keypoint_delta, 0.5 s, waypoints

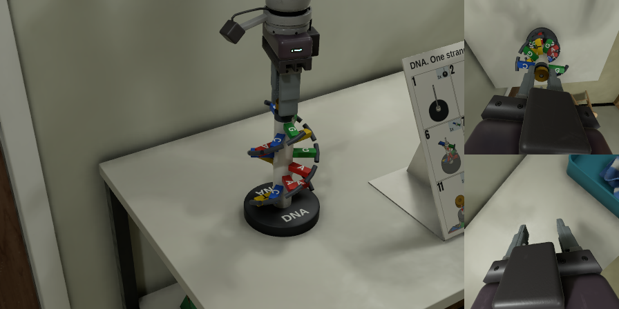R 912 517 1391, 8 80 59, 99 0 -14, 60. L 74 503 911, 0 100 0, 22 0 -97, 29. Base. Camera 1522, -1 55 84, 100 1 0

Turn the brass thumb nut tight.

R500500500 L500500501522500493480500504 B500500500
